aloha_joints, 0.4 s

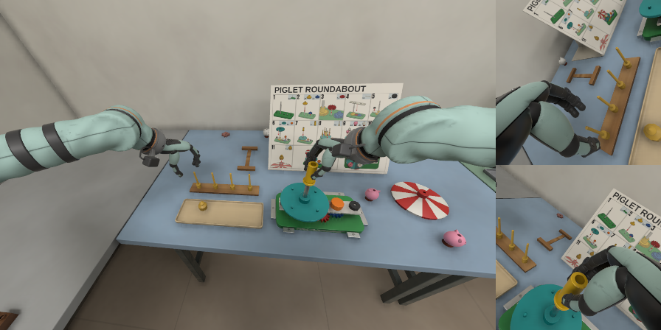R joints 115 68 -88 114 93 -54 86, 553 -62 172, -8 32 -94, 96 27 1, 14, tips 12 25 104, 20 51 106, 5 51 105. L joints 86 90 -66 111 104 -59 35, 566 276 129, 0 -1 -100, -89 45 0, 41, tips 12 -13 104, 20 -66 105, 6 -66 105. Torso joints 137. Base. Head 11 26. Camera 228 18 471, 73 17 -67, 18 -98 -5
[1.505, 1.568, -1.156, 1.932, 1.813, -1.027, 0.607, 0.50, 0.012, -0.013, 0.104, 0.020, -0.066, 0.105, 0.006, -0.066, 0.105, 2.007, 1.184, -1.532, 1.986, 1.626, -0.944, 1.500, 0.18, 0.012, 0.025, 0.104, 0.020, 0.051, 0.106, 0.005, 0.051, 0.105, 0.137, 0.000, 0.000, 0.000, 0.189, 0.457]

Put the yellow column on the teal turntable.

[1.505, 1.568, -1.156, 1.932, 1.813, -1.027, 0.607, 0.51, 0.012, -0.012, 0.104, 0.020, -0.066, 0.105, 0.006, -0.066, 0.105, 2.000, 1.184, -1.532, 1.994, 1.602, -0.939, 1.514, 0.01, 0.013, 0.036, 0.101, 0.019, 0.045, 0.103, 0.005, 0.046, 0.102, 0.137, 0.000, 0.000, 0.000, 0.189, 0.457]
